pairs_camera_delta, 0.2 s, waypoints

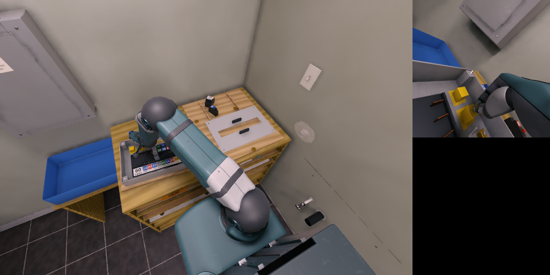R -397 36 970, -17 43 89, -73 -66 18, 0, tips 15 41 124, 17 53 126, 6 44 74. Base. Head -24 54. Camera 870, 0 -59 -81

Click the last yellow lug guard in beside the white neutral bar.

position x=+1 y=+12 z=+15 rotation rx=-0.1 ry=+0.1 rz=-0.1 thumb thumb_x=+2 thumb_y=+14 thumb_z=-6 index index_x=+3 index_y=-17 index_z=-7 middle middle_x=+0 middle_y=+0 middle_z=-2 | base forward=+0 left=+0 turn_left=+0.0 | head pan=+0.1 tilt=+0.0
